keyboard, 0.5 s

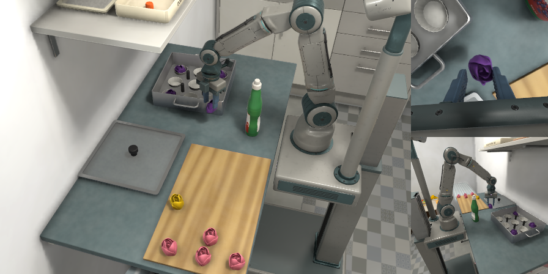R 17 1018 1216, -1 100 0, 70 0 -72, 38. Base. Camera 2118, 0 70 71, 100 0 0

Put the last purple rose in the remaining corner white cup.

> d5 r1 w107 x2
